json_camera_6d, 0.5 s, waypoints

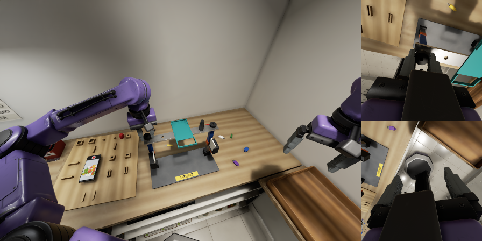R 363 102 368, 0 72 69, 84 38 -40, 94. L -140 63 539, 0 72 69, 95 -22 23, 31. Base. Camera 685, 0 -73 -69
{"right": {"position": [0.363, 0.102, 0.368], "rotation": [0.550, -0.577, 0.604, 0.835, 0.377, -0.399], "gripper": 0.094}, "left": {"position": [-0.140, 0.063, 0.539], "rotation": [-0.321, -0.654, 0.685, 0.947, -0.220, 0.234], "gripper": 0.031}, "base": [0.000, 0.000, 0.000]}

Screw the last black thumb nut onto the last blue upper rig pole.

{"right": {"position": [0.363, 0.102, 0.369], "rotation": [0.550, -0.576, 0.605, 0.835, 0.377, -0.400], "gripper": 0.094}, "left": {"position": [-0.139, 0.067, 0.544], "rotation": [-0.321, -0.653, 0.686, 0.947, -0.219, 0.235], "gripper": 0.000}, "base": [0.000, 0.000, 0.000]}
